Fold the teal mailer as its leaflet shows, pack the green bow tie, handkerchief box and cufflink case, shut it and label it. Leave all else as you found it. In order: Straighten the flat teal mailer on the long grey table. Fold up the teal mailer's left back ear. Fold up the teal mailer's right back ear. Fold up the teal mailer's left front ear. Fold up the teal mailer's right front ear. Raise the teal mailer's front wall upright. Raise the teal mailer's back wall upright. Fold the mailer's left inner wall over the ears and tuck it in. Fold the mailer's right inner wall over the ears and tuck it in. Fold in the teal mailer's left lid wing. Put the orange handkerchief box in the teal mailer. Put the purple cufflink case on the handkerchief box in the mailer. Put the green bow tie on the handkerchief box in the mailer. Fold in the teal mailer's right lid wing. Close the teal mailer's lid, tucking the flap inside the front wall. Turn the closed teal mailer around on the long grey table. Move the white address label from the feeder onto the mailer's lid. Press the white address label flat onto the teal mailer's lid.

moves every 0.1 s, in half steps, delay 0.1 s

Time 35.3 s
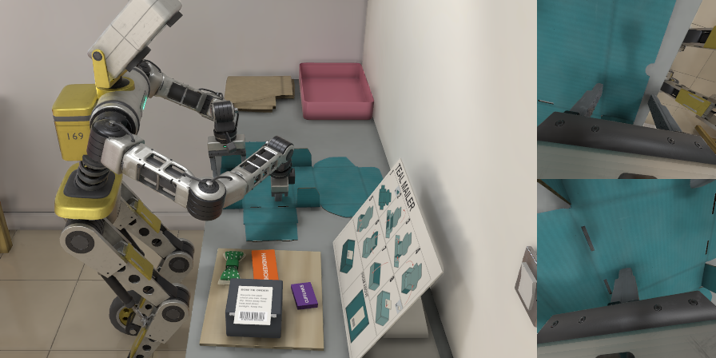C532 R510747621500595532497468595000e466697547 L474746650506600500400506498080e457717716

L522502499
L520498500
L521482502500500498500
L522464499499498494500e521468502
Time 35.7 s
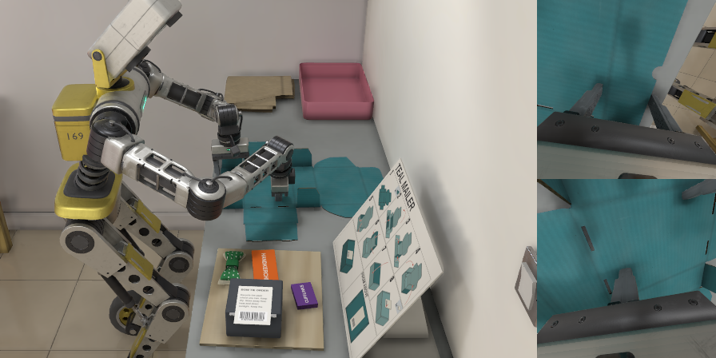C532 R510747621500595532498468595000e466697547 L476747650505600500400505499081e457717716

L524452497500498490500e529450504
L530446496500498488500e529444504
L533448499500500490500e526444505
L539452502500500492500e524436507
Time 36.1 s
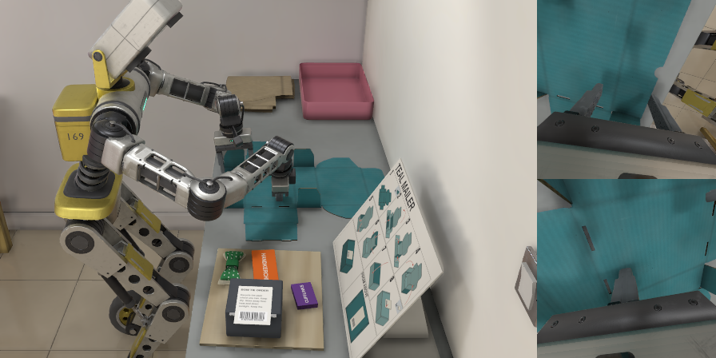C532 R511747621501595532498468595000e466697547 L480738650511599500401511498080e462709717

L549466502500500498500e520436508
L553482501499500506500e515454501
L547506500499500513500e507482496
L537526500499500515500
